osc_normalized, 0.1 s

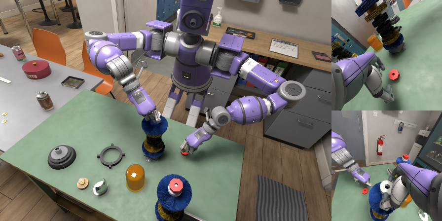R 499 6 262, -30 25 -92, 64 77 0, 22, tips 16 21 106, 17 72 108, 6 45 62, -10 43 56. L 431 169 49, 0 0 -100, -79 61 0, 31, tips 16 -15 108, 16 -79 109, 6 -43 74, -10 -40 66. Base. Camera 948 197 776, -68 -23 -70, -39 92 8

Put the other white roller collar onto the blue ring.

[-0.002, 0.002, -0.010, 0.000, 0.000, 0.000, 0.85, 0.000, 0.000, 0.000, 0.000, 0.000, 0.000, 0.000, 0.000, 0.000, 0.000, 0.000, 0.000, 0.000, 0.000, 0.000, 0.000, 0.000, 0.000, 0.34, 0.000, 0.000, 0.000, 0.000, 0.000, 0.000, 0.000, 0.000, 0.000, 0.000, 0.000, 0.000, 0.000, 0.000, 0.000]
